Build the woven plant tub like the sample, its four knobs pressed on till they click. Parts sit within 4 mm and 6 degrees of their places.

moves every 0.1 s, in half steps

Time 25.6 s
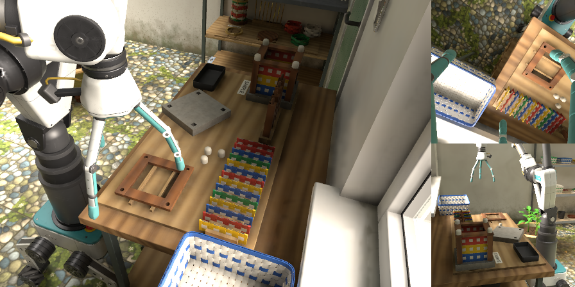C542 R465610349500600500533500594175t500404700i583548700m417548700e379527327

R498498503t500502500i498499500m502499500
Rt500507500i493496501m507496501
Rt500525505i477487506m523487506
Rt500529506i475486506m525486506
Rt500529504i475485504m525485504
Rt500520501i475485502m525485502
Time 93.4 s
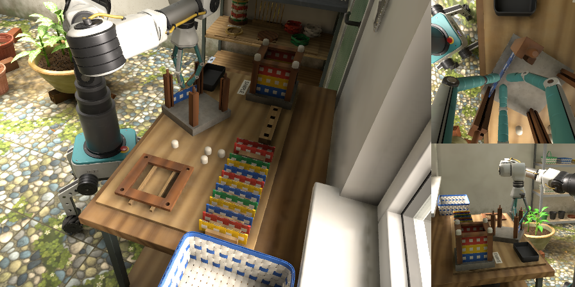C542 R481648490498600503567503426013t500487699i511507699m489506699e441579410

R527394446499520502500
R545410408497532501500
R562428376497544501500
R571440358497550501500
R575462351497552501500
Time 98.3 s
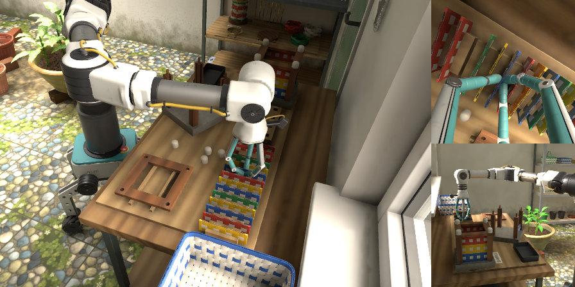C542 R527665404502600506468506406000t500491699i504503699m496503699e436593406

R496464502
R495452501
R493442512500502500500
R488436528500506500500
R481432559500510500500
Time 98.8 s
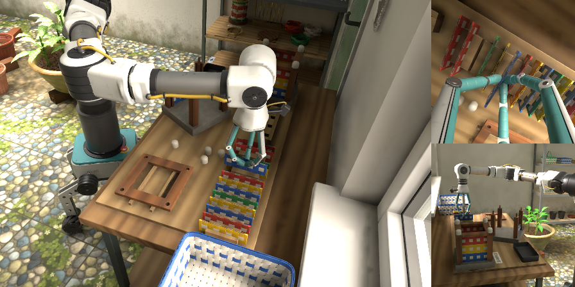C542 R527656406502600506466506406000t500491699i504503699m496503699e435592406

R471432592499516502500
R461430624499520502500
R455428645499524502500
R452428658499526502500
R451426664501526503500
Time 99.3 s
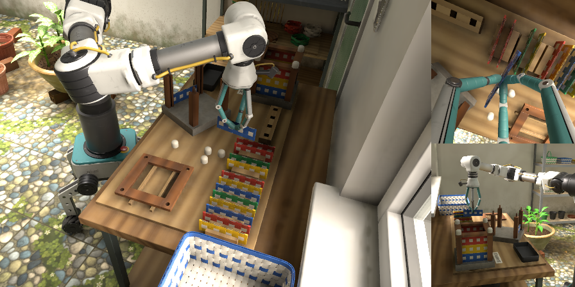C542 R520642431503600504453505412000t500491699i504503699m496503699e434593405

R450426666501528503500
R450426666501528503500e526446511
R450426666502528501500e529436517
R450428666502528501500e537426524
R452430662502528501500
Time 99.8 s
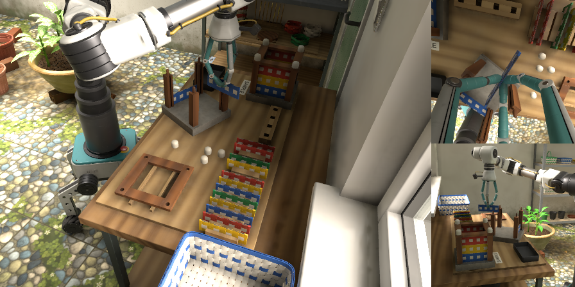C542 R510628463503600503437504422000t500491699i504503699m496503699e439581408

R452432658501526503500
R456446644501524503500
R463462625502522501500
R472482593502516501500
R482500557
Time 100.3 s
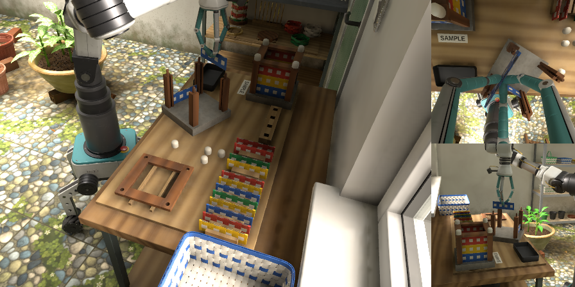C542 R503620488502600502426503432000t500491699i504503699m496503699e446562417

R489510526
hold
R497504501
hold
hold
hold
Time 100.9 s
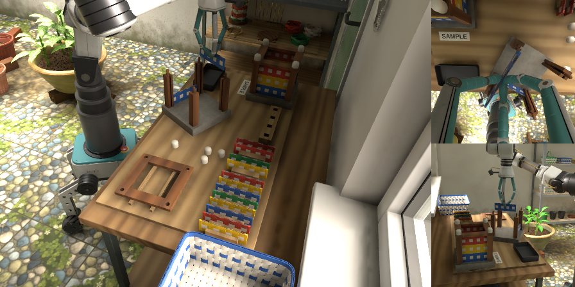C542 R502622490502600503426503433000t500491699i504503699m496503699e447561418

hold
hold
R499498502
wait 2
R497500501502500497500
R497502498505498491500
R495506497506498490500
R494508499
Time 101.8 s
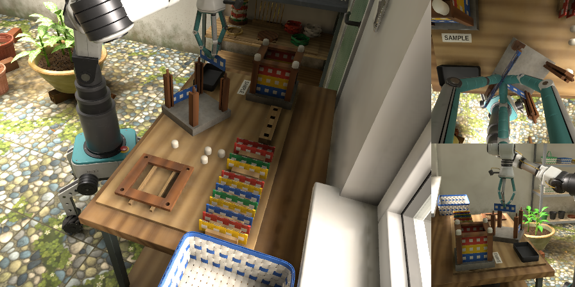C542 R502622489506600505427508433000t500491699i504503699m496503699e445564416

R497510501
R498510503
R498512503
R496512502
R496512502
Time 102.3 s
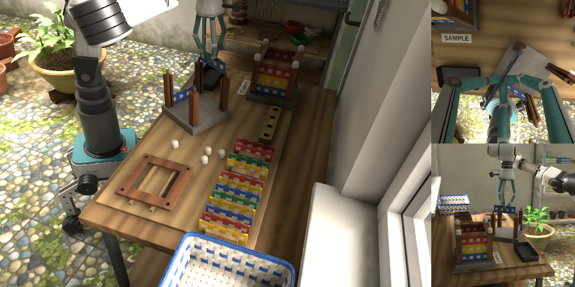C542 R502625489507600506427509432000t500491699i504503699m496503699e445566415

R497510501
R497510501
R497510501
R499512502
R499512502
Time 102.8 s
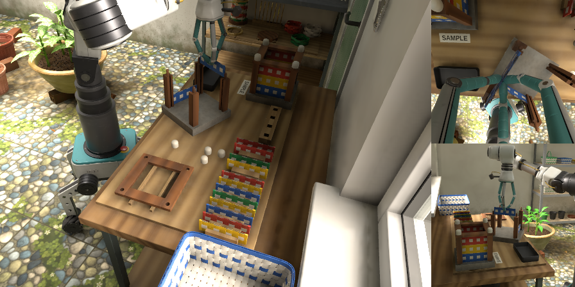C542 R502628489507600506427509433000t500491699i504503699m496503699e445567415

R498512503
R496510502
R496508502
hold
hold
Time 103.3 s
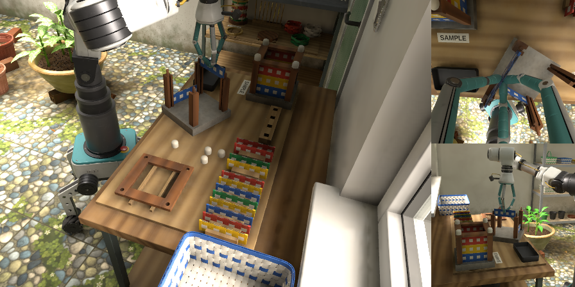C542 R502630489507600506427509432000t500491699i504503699m496503699e445568414

hold
hold
R499524502e501522494
R499554502e500534488
R499592502e504546489
R499612502
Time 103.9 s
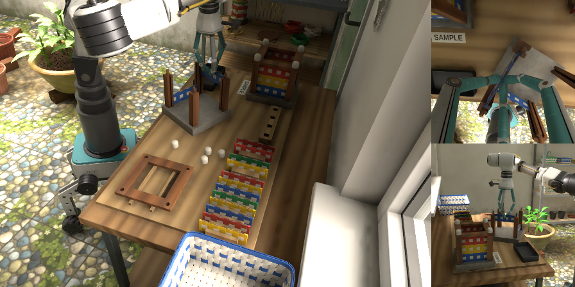C542 R503639489506600506427509433000t500491699i504503699m496503699e445571414

R496618502
R496608502
R496584502
R497556501
R497530501
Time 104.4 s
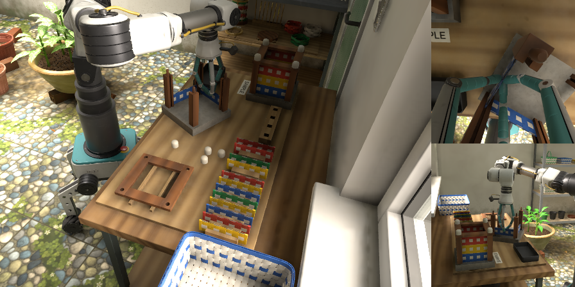C542 R502658489506600505427508432000t500491699i504503699m496503699e447576413

hold
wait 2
Rt500510496i487492494m513492494
Rt500503499i496497498m504497498
Rt500499500i501500500m499500500
Rt500499500i501501500m499501500
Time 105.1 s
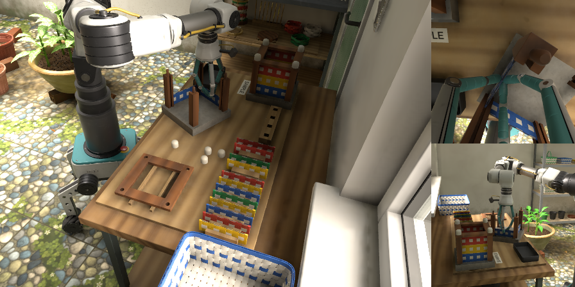C542 R502659489507600506427509432002t500490699i505503699m495503699e447577413

Rt500499500i501501500m498501500
Rt500498500i502501500m498501500
Rt500497500i502501500m498501500
R498498503i502501500m498501500
Rt500499500i504502500m497502500
Rt500501500m497501500
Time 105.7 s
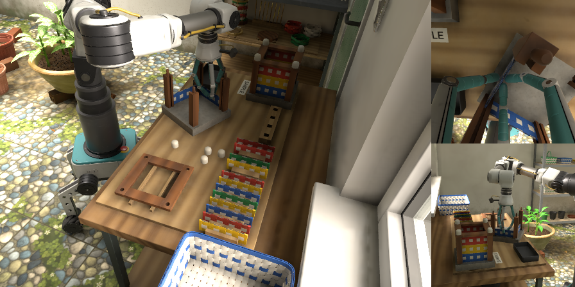C542 R502659489507600506427509432011t500486699i509506699m491506699e447577413

R499496502
R497484501
R497468501
R497438501
R497412501
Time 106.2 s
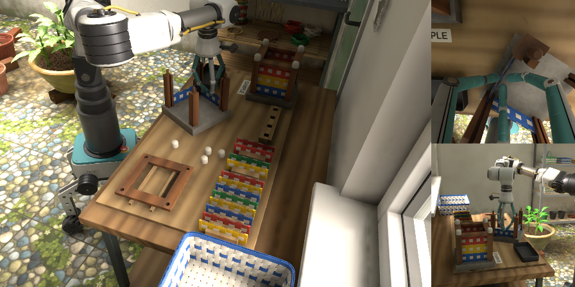C542 R502654489507600506427509433013t500487699i511507699m489506699e446576413

R501386491500498500500i501500500
R503374476500496500500e483490497
R508376440497492501500e472510485
R515394402497486501500
R521438368496482502500
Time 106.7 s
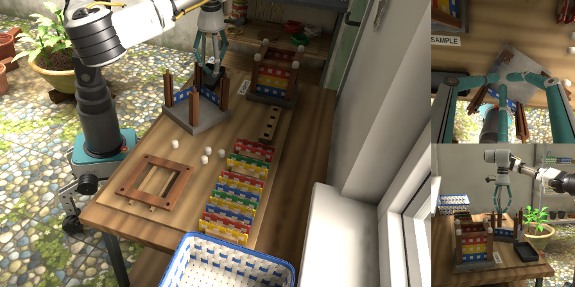C542 R504631479506600505430508429013t500487699i512507699m489506700e442575411

R524484347496478502500
R527522334493478503500
R528544328493476503500
R528552325493476503500
R528556325495476501500
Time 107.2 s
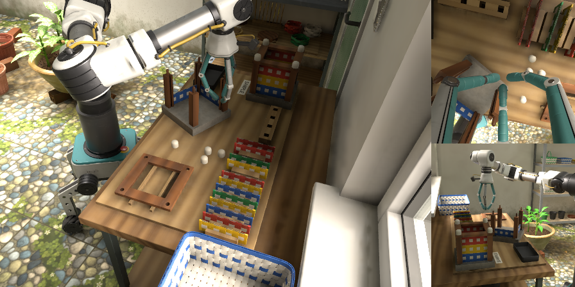C542 R510636446504600504442506419013t500487699i512507699m489506699e433592405

R528556325495476501500
R528558325495476501500
R529558324492476502500
R530556325492476502500
R528554328492476502500
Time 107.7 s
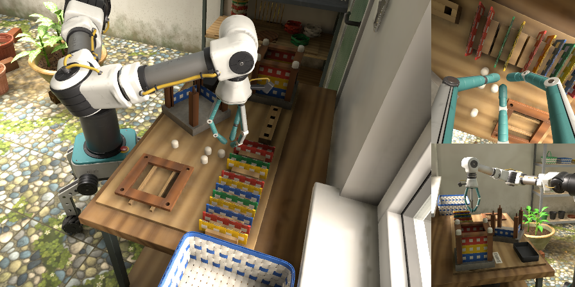C542 R517648411501600503456503410013t500487699i512507699m489506699e430601404

R527550339493476500500
R522544357493480500500
R519536383493484500500
R511526423
R506520459
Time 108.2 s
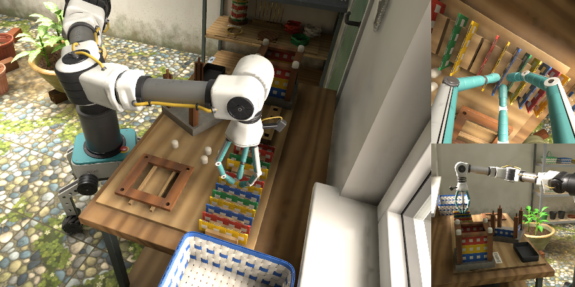C542 R521656387499600501467500406013t500487699i512507699m489506699e433594405

R501514487498498499500
hold
R496500502
hold
hold
R493512503505500496500
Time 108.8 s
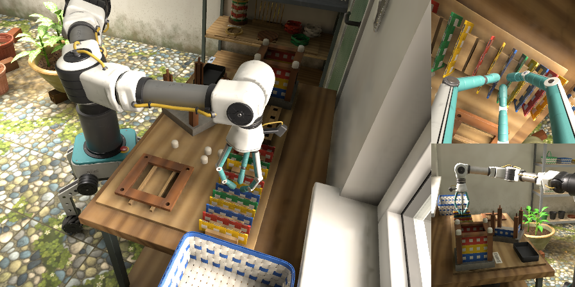C542 R522658386500600500467500405013t500487699i512507699m489506699e434593405

R493528503510500494500
R492542502512500496500
R495542501
R493530503
hold
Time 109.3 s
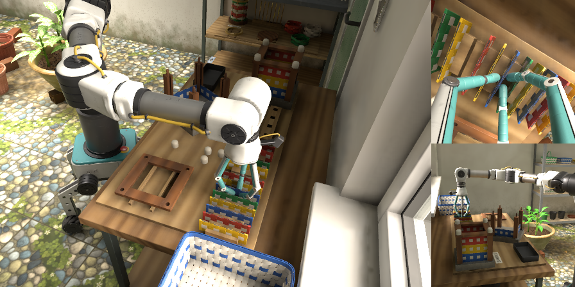C542 R522665386502600506467506406013t500487699i512507699m489506699e433596405

hold
hold
hold
hold
Rt500504500i496498500m504498500
hold
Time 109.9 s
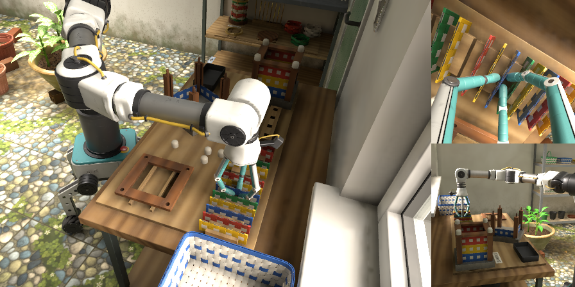C542 R522666386502600506467506406012t500488699i511507699m490506699e433597405

Rt500505500i496498500m504498500
Rt500499500i496498500m505497500
Rt500499500i496497500m500499500
Ri496497500
Ri496497500
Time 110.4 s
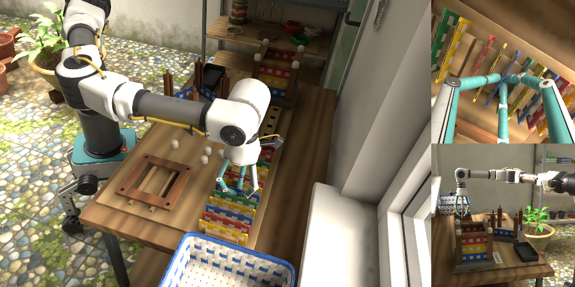C542 R522665386502600506467506406005t500488700i505503700m492504700e433597405

Rt500506498i495496497m509495497
Rt500511496i489493494m515491494
Rt500515494i485491491m520489491
Ri484491492
Rm517490492
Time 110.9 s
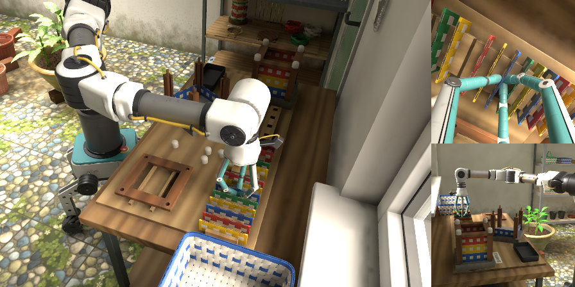C542 R522666386502600506467506406000t500491698i504503699m496503699e433597405

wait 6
R494496506
Re506492501
Re506490501
Re506490501
R493486503e506488501
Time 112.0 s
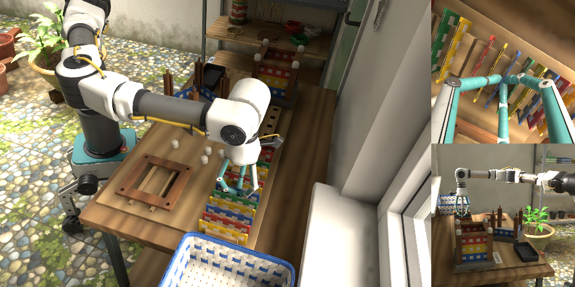C542 R522665386502600506467506406000t500491698i504503699m496503699e433597405

R493474503e506486501
R495458504e508482502
R494448506e508480502
R491444515500502500500t500512496e500496500
R483444529500504500500
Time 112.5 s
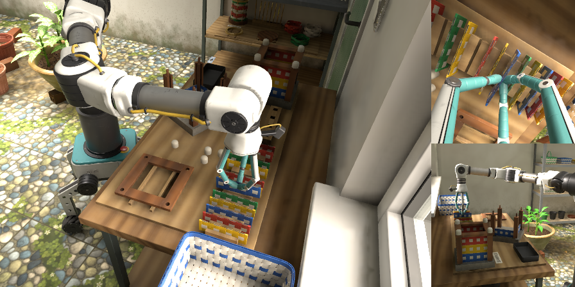C542 R521659387502600506467506406000t500491698i504503699m496503699e433595405

R474444547500506500500
R461440572500512500500e502608508
R447436596499516502500e500618512
R434430626499522502500e482580503
R427420657497526501500e465532496
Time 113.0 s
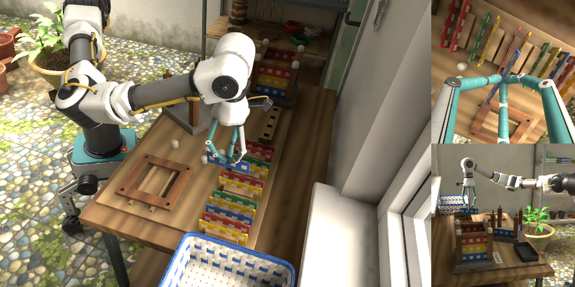C542 R513647402503600505459506409000t500491699i504503699m496503699e430610405

R417416662496528502500e453470486
R411416664499528502500e454444484
R412418666501528503500e463436487
R412416671502528504500e476430490
R412418671502528504500
